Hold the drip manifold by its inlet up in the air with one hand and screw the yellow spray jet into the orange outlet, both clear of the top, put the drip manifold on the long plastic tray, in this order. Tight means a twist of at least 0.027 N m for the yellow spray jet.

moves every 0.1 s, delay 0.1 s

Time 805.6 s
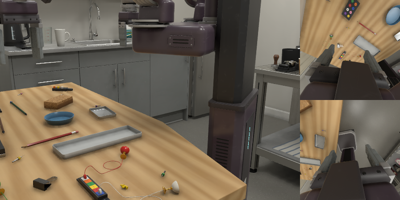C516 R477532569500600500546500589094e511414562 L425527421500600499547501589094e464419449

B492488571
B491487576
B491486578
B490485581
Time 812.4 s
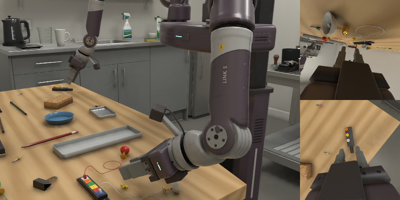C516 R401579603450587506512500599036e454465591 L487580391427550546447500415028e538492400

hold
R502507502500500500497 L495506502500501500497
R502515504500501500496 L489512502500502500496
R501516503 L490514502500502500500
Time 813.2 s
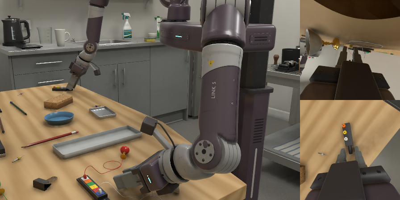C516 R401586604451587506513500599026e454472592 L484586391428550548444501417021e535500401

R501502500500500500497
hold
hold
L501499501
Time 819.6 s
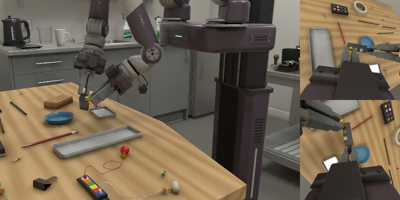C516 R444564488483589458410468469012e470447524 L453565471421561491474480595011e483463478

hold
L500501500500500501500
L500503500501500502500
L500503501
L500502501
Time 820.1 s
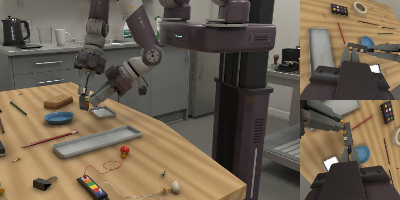C516 R444564488483589458411468469012e470447524 L453566471420559491474479594011e482465478

L500502501
L500502500499502500500
L500501500497508501500
L501500500495514501500
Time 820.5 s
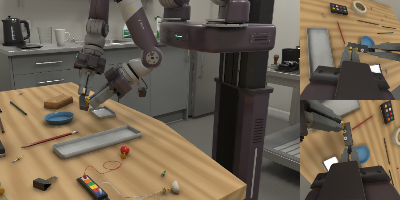C516 R444564488483589458410468469012e470447524 L452567472420559492475479595011e482466477

L501499499494516502500
L501499499493517502500
L501499500493518502500
L501499500493518501500
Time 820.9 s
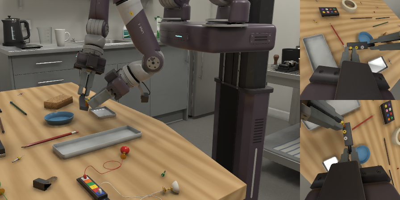C516 R444565488483589458410468469012e469447524 L452567471418557505497488599011e482468466

L500499500494517501500
L500499500494517502500
L500500500494518502500
L500500501493518502500
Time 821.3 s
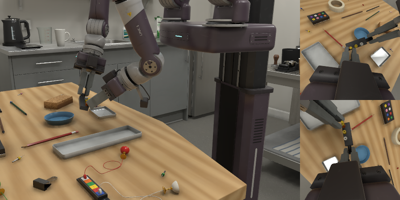C516 R444564488482589458410468469012e470447525 L452567470420556522526499596011e484468454

L499499501493517502500
L499498501494516501500
L500498501497511501500
L500498501
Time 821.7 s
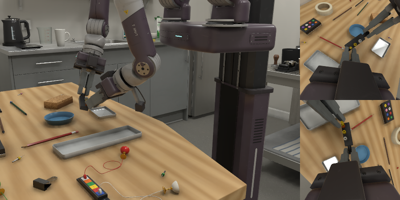C516 R444564488482589458410468470012e470447525 L452567469426558535548509587011e487466446

L500498502
L500498502
L500499502500500500500
L500499502
hold
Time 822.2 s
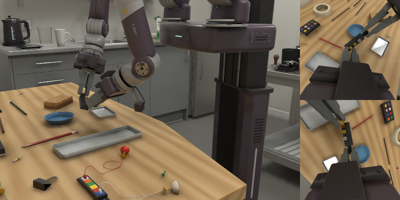C516 R444564488482589458410468469012e470447524 L452567469427557536550510586011e487465444

hold
L499499502500500500520
hold
L500499501
hold
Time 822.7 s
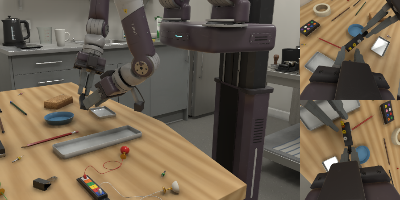C516 R444564488483589458411468469012e470447524 L452567470427558536550510586031e487465445

L501497500497499495500
L502492500492498487500
L502491502494490478500
L501495503503476470500
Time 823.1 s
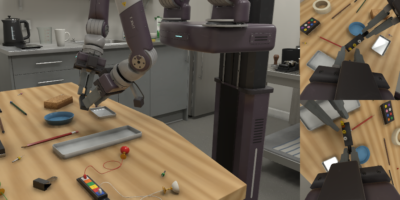C516 R444564488483589458411468469012e470447524 L452566469429562534550510586031e487459449

L499499503509464468500
L497500502509458469500
L498499502510457475500
L500498502513457485500
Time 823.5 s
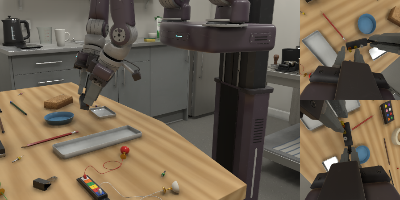C516 R444564488483589458411468469012e470447524 L451565470455588514507488599031e487445463

L501499501515458493500
L501499500516458496500
L501499500517458496500
L501499501517458496500
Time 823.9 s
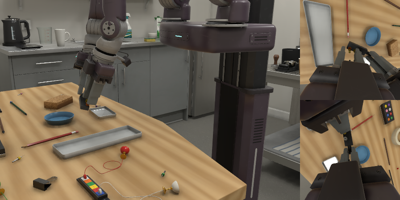C516 R444564488483589458411468469012e470447524 L451564471463592509453473584031e486443467

L501500501513468497500
L501499500506484499500
L501499500
L501499500500500500500
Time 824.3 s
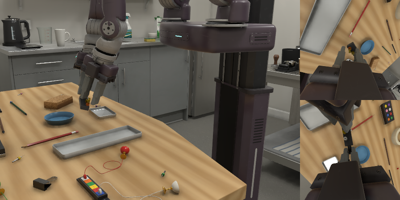C516 R444564488483589458410468469012e470447524 L451564471463592509417463542031e486443466

hold
hold
L501500501
hold
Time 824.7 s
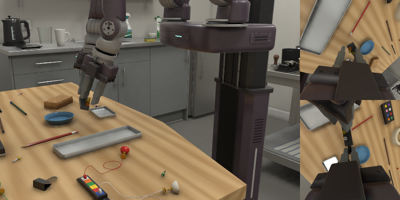C516 R444564488483589458411468469012e470447524 L451564471463592509417463541031e486443466

hold
L501499500500500500497
hold
L501499500500500500497
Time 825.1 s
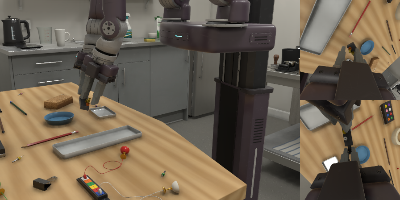C516 R444564488483589458411468469012e470447524 L451565471463592509417463541028e486443466

L501500500500500500497
L501500500500500500497
L501499501500500500497
L501499501500500500497
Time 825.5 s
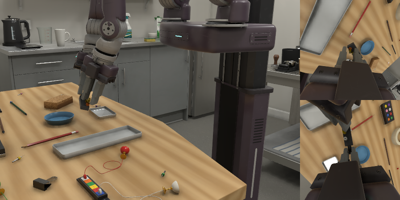C516 R444564488483589458411468469012e470447524 L451565470463592509417463541022e486443466

L501499501500500500497
L500499500500500500497
L500499500500500500497
L501499500500500500497
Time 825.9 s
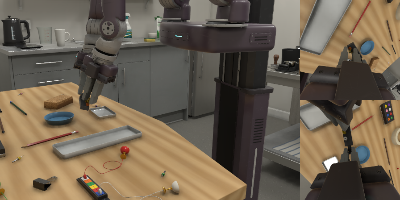C516 R444564488483589458411468469012e470447524 L451565471463593509417463541016e486443466

L501499501500500501497
L501499501500500501497
L501499500500500500497
L501499500500500500497
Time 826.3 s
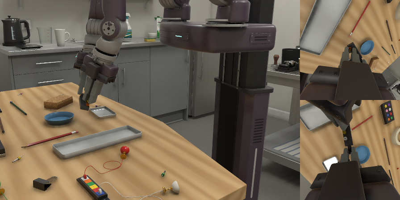C516 R444564488483589458411468469012e470447524 L451565471463592509417462541010e486443466

hold
L501499501500500500497
hold
L501499501495512501500
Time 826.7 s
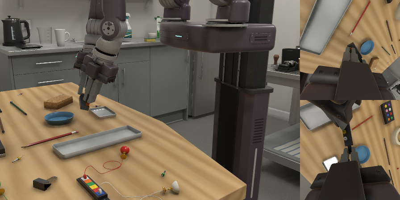C516 R444564488483589458410468469012e470447524 L451565471463592509417462541005e486443466

L501500500487534503500
L501500500481549505500
L501499500479554506507
L501499501478554506500
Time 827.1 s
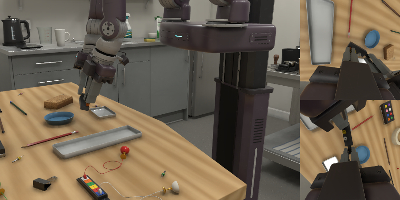C516 R444564488483589458411468469012e470447524 L451565470463592510451472583005e486443466

L501499501478554505500
L501499501479554505500
L501499501479554505500e500501499
L501499500478555506500
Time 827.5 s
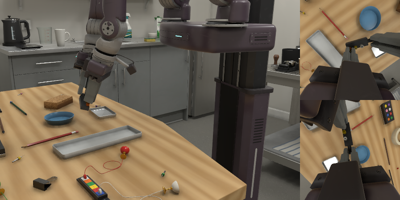C516 R444564488482589458411468469012e470447524 L451565471463592509519498598006e487444466

L500499501479554506500
L501500501479554506500
L501499501479554506500
L501499501479554505500
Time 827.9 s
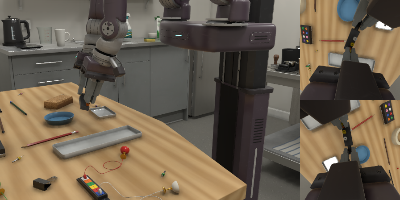C516 R444564488483589458411468469012e469447524 L451565471463592510586530541006e489444466

L500499501478554505500
Re500501500 L501499501479554506500e503502501
L501499501479554506500
L501499501479554506500
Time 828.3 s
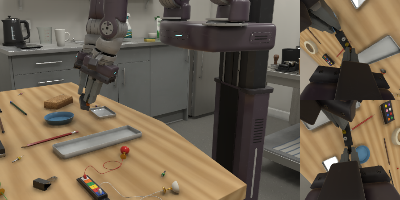C516 R444564488483589458411468469012e469447524 L451565471463592509582537457006e491444467

L501500501479553506500
L501500501479554506500
L501499501479554505500
L501499500484543504512
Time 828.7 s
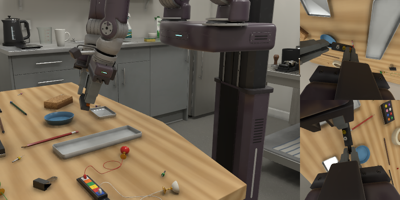C516 R444564488483589458411468469012e470447524 L451565471463592509531522407006e494446467

L501499501492521502500
hold
hold
hold
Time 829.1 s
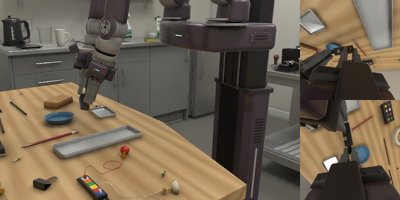C516 R444564488483589458411468469012e470447524 L451565471463592509492507401018e496446468

hold
L501500500509478498500
L500500499518456496500
L500500499521446495500
L501499500521445494500
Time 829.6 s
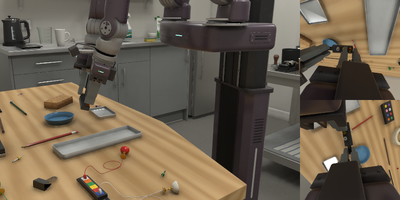C516 R444564488482589458411468469012e470447524 L451565471463592510514516402018e494446467

L501499501521446495500
L501499501521446495500
L500499501521447495500
L501499500521446494500
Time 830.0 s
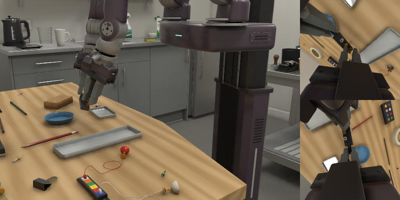C516 R444564488483589458411468469012e470447524 L451565470463592509584538461018e491445467

L501500500521446494500
L501499500521445495500
L501499501521446495500
L501499501521446495500
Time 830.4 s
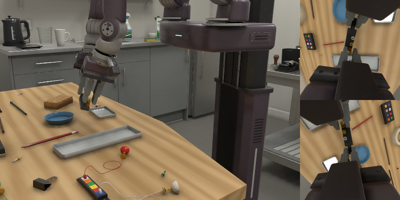C516 R444564488483589458410468469012e470447524 L451565470463592509584530545018e488444466

L501499500521446495500
L501499500521446495500
L500499500522446495500
L501500501522446495500
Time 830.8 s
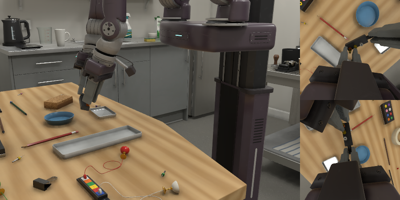C516 R444564488483589458411468469012e470447524 L451565470463592509526501597018e487444467

L501500501522446495500
L501499501521446495500
L501499500521446494500
L501499500520450495497
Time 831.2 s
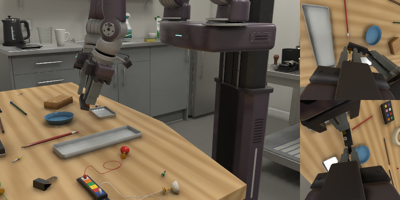C516 R444564488483589458411468469012e470447524 L451565470463592509449472581018e486444466

L501499500513468497500
L501499500505488499497
hold
L501499501500500501497
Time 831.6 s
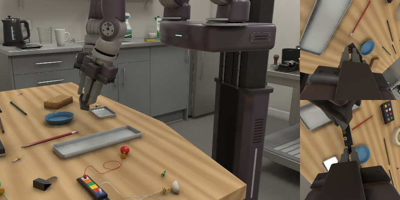C516 R444564488483589458410468469012e470447524 L451565470463593509417463541012e485443466

hold
L501499501498504500500
L500499501491522502500
L500499500484542504500
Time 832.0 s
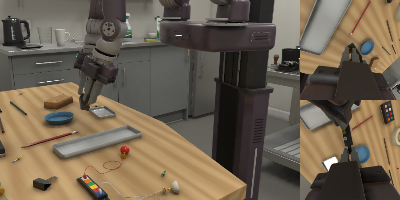C516 R444564488483589458411468469012e470447524 L451565470463592509418463543010e485443466

L501499500480551505497
L502500500479552505500
L501500501479552505500
L501499501480553505500
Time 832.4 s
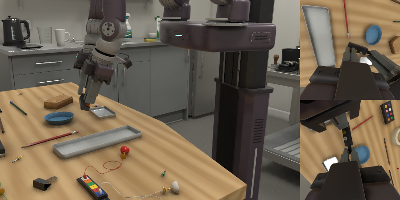C516 R444564488483589458410468469012e470447524 L451565470463592509468478592006e486444466

L501499500480553505500
L501499500479553505507
L501499500478553506500
L501499500479552506500
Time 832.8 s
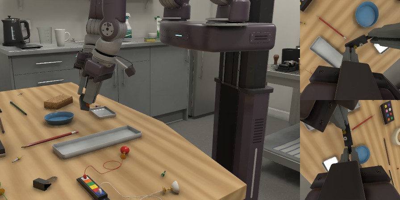C516 R444564488483589458411468469012e470447524 L451565470463592510544508589006e488444466

L501499500479552505500
L501499500479553505500
L501499500479553505500
L501499500479553506500
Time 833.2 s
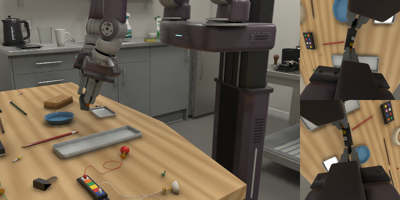C516 R444564488483589458410468469012e470447524 L451565470463592509590533526006e490445467

L501499501479552506500
L501499501479553505500
L501499500480552505500
L501499500480552506500
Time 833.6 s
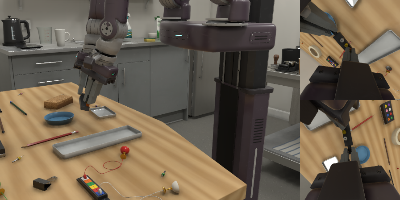C516 R444564488483589458410468469012e470447524 L451565470463592509581537455006e493446467

L501499500480552506500
L501499501479553505500
L501500501479553505500
L501500501481549505512
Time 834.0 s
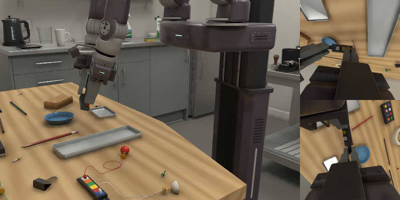C516 R444564488483589458410468469012e469447524 L451565470463592509511514402006e498447467

L501499500488531504500
hold
hold
hold
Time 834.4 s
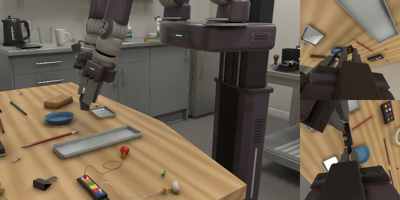C516 R444564488483589458411468469012e470447524 L451565470463592509464495407018e501448468

L501499501509478497500
L501499501517457495500
L500500500520449495500
L500500500520448495500
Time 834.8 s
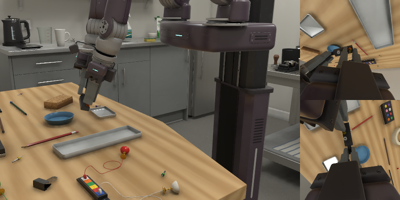C516 R444564488483589458411468469012e470447524 L451565470463593509494508400018e498447467

L501499500520449495500
L501499501520449495500
L501499501520448495500
L501499501520448495500
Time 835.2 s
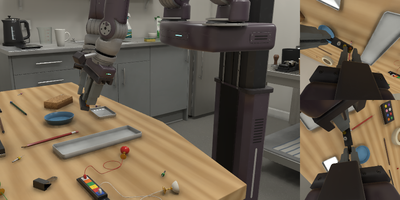C516 R444564488483589458411468469012e470447524 L451565470463592510564533431018e494446467

L501499500520448495500
L501499500520449495500
L501499500520449495500
L501500501520448495500
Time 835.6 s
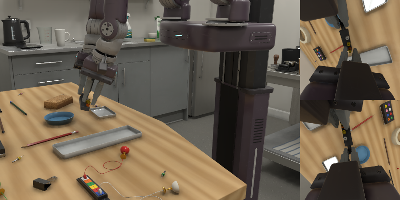C516 R444564488483589458411468469012e470447524 L451565470463592509593537506018e491445467

L501500501520449495500
L501499501520449495500
L501499500521449495500
L501499500521448495500
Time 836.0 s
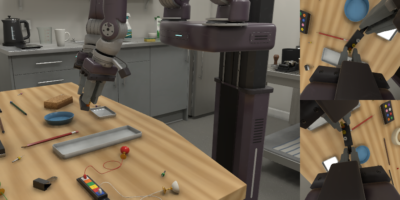C516 R444564488483589458411468469012e470447524 L451565470463592509568521570018e488444467

L501499500520448495500
L501499501520449495500
L501499501520449495500
L501499500520449495500
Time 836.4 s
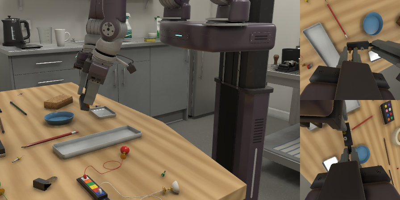C516 R444564488483589458411468469012e470447524 L451565470463592509490486598018e487444466

L501500500521448495500
L500499500519452496497
L501499501512469497500
L501499501504489499497
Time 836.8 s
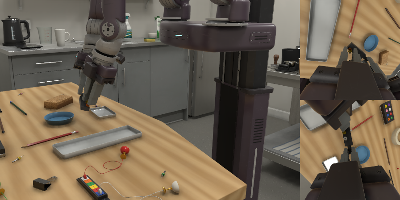C516 R444564488483589458411468469012e470447524 L451565470463592509426465557014e486444466

hold
L501499500500500500497
hold
L501499501499504501500
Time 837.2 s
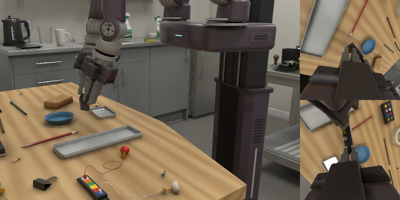C516 R444564488483589458410468469012e470447524 L451565470463593509420464548011e486444466

L501499501491523503500
L500499501483544505500
L501500500479553505500
L501500500478555505500
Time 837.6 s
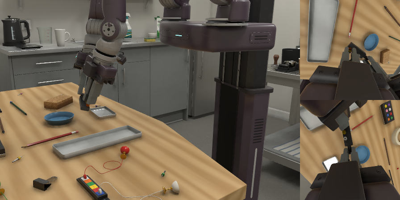C516 R444564488482589458410468469012e470447524 L451565470463592509442469575011e486444466

L501499500478555505500
L501499501478555505500
L501499501478555506500
L501499500478556506500
